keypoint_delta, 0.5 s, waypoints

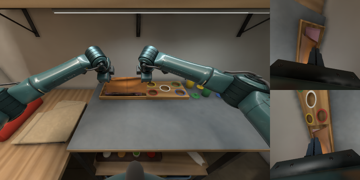R 54 306 507, 2 79 61, 0 61 -79, 2. L -146 307 508, -1 79 61, 0 -61 79, 2. Base. Head 0 38. Camera 481, 0 61 79, 100 0 0

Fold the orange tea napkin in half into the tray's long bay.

R481517555499478520499477530 L480517554498479519498477529 B500500500
